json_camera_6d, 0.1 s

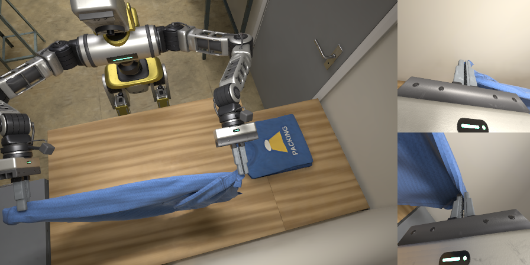R -446 186 650, 16 98 -7, 9 -9 -99, 4. L 119 101 692, 20 98 -10, -98 19 -8, 3. Base. Camera 1223, 3 -38 -93
{"right": {"position": [-0.446, 0.186, 0.650], "rotation": [0.983, -0.153, 0.105, 0.093, -0.086, -0.992], "gripper": 0.004}, "left": {"position": [0.119, 0.101, 0.692], "rotation": [0.063, -0.114, -0.991, -0.978, 0.188, -0.084], "gripper": 0.003}, "base": [0.000, 0.000, 0.000]}

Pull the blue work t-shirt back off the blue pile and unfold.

{"right": {"position": [-0.437, 0.217, 0.646], "rotation": [0.981, -0.160, 0.111, 0.095, -0.106, -0.990], "gripper": 0.000}, "left": {"position": [0.127, 0.124, 0.691], "rotation": [0.066, -0.130, -0.989, -0.977, 0.191, -0.090], "gripper": 0.002}, "base": [0.000, 0.000, 0.000]}
